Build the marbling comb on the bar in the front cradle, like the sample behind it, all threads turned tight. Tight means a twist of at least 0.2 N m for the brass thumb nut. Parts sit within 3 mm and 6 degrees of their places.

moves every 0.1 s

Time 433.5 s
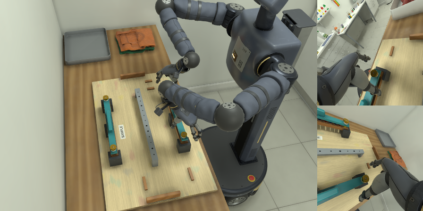C548 R515750513500600499416500555096t515488623i524605625m506606626r490540566l478539560e510677570 L532751441500600500413500550096t515512623i523396625m506394625r490460566l478461560e560677401

R500500500500485500500t499510502i500494501m500494500 L500500500500486500500t500489502i500506501m500506500
R500500500500470500500t500515502i500486501m500489500 L500500500500471500500t500483502i500512501m500512500
R500500501500457500500t500515501i500486501m500489500e506487533 L500500500501457500500t500484501m500512500e511505488
R501500500500449500500t500510500i500490500m500489500 L500499500501449500500t500489500m500512500
R501499500500445500500t500509500i500490500m500488500e514489554 L500499500500445500500t500490500i501506499m500512500e523505479
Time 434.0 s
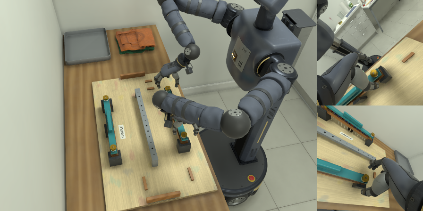C548 R515751513500600500401501489070t515505625i524589626m506592626r490540566l478539560e512672583 L532751441500600500401500483070t515494625i523408626m506409625r490460566l478461560e564679397

R501500500500443500500t500511500i500490500m500488500e519490557 L500500500500444500500t500486500i500509500m500512500
R501500500499443500500t500511500i500490500m500488500 L500500499500443500500t500487500i500510500m500512500
R501500500499444500500t500509500i500489500m500488500e522486541 L501500499501445500500t500490500i500510500m500512500e540502475
R500499500499451500500t500508500i500495500m500495500 L501500500501452501500t500498500i500511500m500505500
R500499500499458500500t500502500i500494500m500494500e511468501 L500500500500459501500t500498500i500505500m500505500
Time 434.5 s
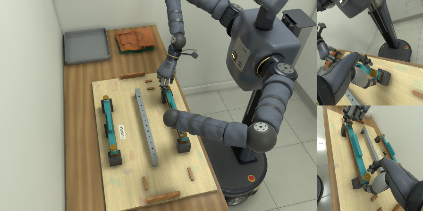C548 R516751513500600501447501415042t515518625i524575626m506575626r490540566l478539560e522665605 L532751441500600500452500412041t515479625i524422626m506425626r490460566l478461560e582681384

R500499500499463499500t500503500 L500500499500464500500i500506500m500503500
R498498500499473500500t500502499i500496499m500497499e505458472 L500500499501473500500t500497499i500502499m500503499
R496498499499484501500t500508499i500496499m500496499r500500498l500501498e503481484 L501500500501482501500t500500499m500501500
R498500500500488500500t500502500i500501500m500499500r499500500l501500500 L500500501500487500500t500500499i500501500m500501500
R499500500500488500500i500502500r500500501 L500499501500488500500t500501500
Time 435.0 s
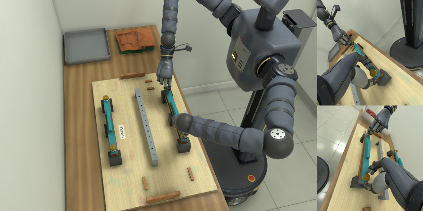C548 R515750513500600500492500400032t515524624i524571625m506571625r490540565l479539559e524651598 L532751440500600500498500400036t515478624i524427625m506428625r490460566l478461560e593681380

R501500500499487500500r500500501l500500501 L500499501500488500500e510497497
R501500501500487500500m500501500e496534521 L500500500500488500500i500501500
R500500501500488500500t500499500 L500500500500489500500
R500500500500488500500 L501501500500489500500
R500500500500487500500 L500500500500487501500
